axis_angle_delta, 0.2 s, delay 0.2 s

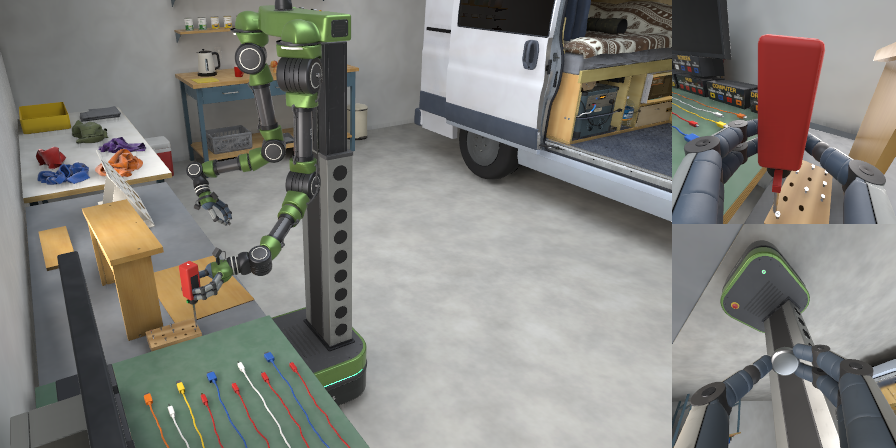R 250 -220 72, -51 25 -82, -60 -79 13, 20, tips 0 -20 145, 12 18 145, -12 17 145. L 563 443 185, 90 42 -9, 43 -90 0, 35, tips 0 24 144, 12 -27 146, -12 -27 146. Base. Camera 832 1839 1045, -43 -79 -43, -88 48 -1

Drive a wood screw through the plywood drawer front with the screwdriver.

right position: 0.0 0.0 0.0; rotation: 1.00 0.07 0.00 0.1; gripper: 0.5; thumb: 0.0 4.0 -2.4; index: 0.0 -3.4 -1.9; middle: 0.0 -3.4 -2.0
left position: 0.3 -0.4 0.0; gripper: 2.0; thumb: 0.0 -4.0 -2.2; index: 0.0 3.9 -1.8; middle: 0.0 3.9 -1.8
base: 0.0 0.0 0.0
